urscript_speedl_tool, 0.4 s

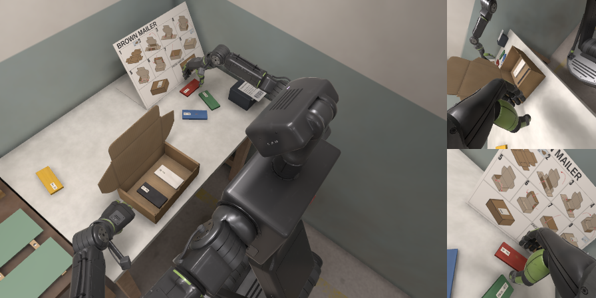R -8 1010 1025, -1 100 1, -84 -2 54, 60, tips 15 9 124, 21 84 125, 4 84 125, -13 85 121, -27 87 109. L -202 974 341, -27 94 19, -59 -1 -81, 30, tips 15 -24 124, 21 -69 125, 4 -69 126, -13 -70 122, -28 -72 109. Base. Camera 1883, 11 83 55, 99 -13 0

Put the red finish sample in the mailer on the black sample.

speedl(in_tool([-0.024, 0.024, 0.007, 0.01, 0.00, 0.12]), a=5) # right
rq_move(95) # right
set_thumb([0.000, 0.000, 0.000]) # right
set_index([0.000, 0.000, 0.000]) # right
set_middle([0.000, 0.000, 0.000]) # right
set_ring([0.000, 0.000, 0.000]) # right
set_little([0.000, 0.000, 0.000]) # right
speedl(in_tool([0.000, 0.000, 0.000, 0.00, 0.00, 0.00]), a=5) # left
rq_move(176) # left
set_thumb([0.000, 0.000, 0.000]) # left
set_index([0.000, 0.000, 0.000]) # left
set_middle([0.000, 0.000, 0.000]) # left
set_ring([0.000, 0.000, 0.000]) # left
set_little([0.000, 0.000, 0.000]) # left
set_base([0.000, 0.000, 0.000])
